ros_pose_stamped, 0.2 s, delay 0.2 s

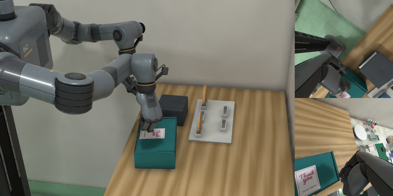R 481 -9 956, -37 25 -89, 54 -73 -43, 0, tips 23 44 80, 23 47 124, 6 44 75, -13 40 67. L 425 241 965, 70 -27 -66, 68 -4 73, 22, tips 17 -28 124, 25 -66 125, 6 -66 125, -13 -40 66. Base. Camera 727 -1244 1781, -16 85 -50, 99 16 -4
right_pose: {position: {x: 0.4809, y: -0.0094, z: 0.9563}, orientation: {x: -0.919, y: -0.321, z: 0.137, w: 0.185}}
right_gripper: {position: 0.0000}
right_thumb: {thumb_x: 0.0233, thumb_y: 0.0439, thumb_z: 0.0805}
right_index: {index_x: 0.0235, index_y: 0.0473, index_z: 0.1239}
right_middle: {middle_x: 0.0056, middle_y: 0.0438, middle_z: 0.0752}
right_ring: {ring_x: -0.0131, ring_y: 0.0399, ring_z: 0.0668}
left_pose: {position: {x: 0.4255, y: 0.2413, z: 0.9650}, orientation: {x: 0.693, y: 0.592, z: 0.195, w: 0.362}}
left_gripper: {position: 0.0221}
left_thumb: {thumb_x: 0.0170, thumb_y: -0.0276, thumb_z: 0.1237}
left_index: {index_x: 0.0253, index_y: -0.0664, index_z: 0.1250}
left_middle: {middle_x: 0.0056, middle_y: -0.0661, middle_z: 0.1245}
left_ring: {ring_x: -0.0131, ring_y: -0.0401, ring_z: 0.0663}
base: {forward: 0.0000, left: 0.0000, turn_left: 0.000}

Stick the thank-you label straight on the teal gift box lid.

right_pose: {position: {x: 0.4735, y: -0.0350, z: 0.9665}, orientation: {x: -0.918, y: -0.320, z: 0.141, w: 0.184}}
right_thumb: {thumb_x: 0.0231, thumb_y: 0.0440, thumb_z: 0.0809}
right_index: {index_x: 0.0236, index_y: 0.0474, index_z: 0.1243}
right_middle: {middle_x: 0.0056, middle_y: 0.0443, middle_z: 0.0749}
right_ring: {ring_x: -0.0130, ring_y: 0.0398, ring_z: 0.0671}
left_pose: {position: {x: 0.4254, y: 0.2416, z: 0.9649}, orientation: {x: 0.693, y: 0.593, z: 0.195, w: 0.361}}
left_gripper: {position: 0.0222}
left_thumb: {thumb_x: 0.0171, thumb_y: -0.0276, thumb_z: 0.1238}
left_index: {index_x: 0.0250, index_y: -0.0666, index_z: 0.1242}
left_middle: {middle_x: 0.0056, middle_y: -0.0665, middle_z: 0.1246}
left_ring: {ring_x: -0.0132, ring_y: -0.0401, ring_z: 0.0660}
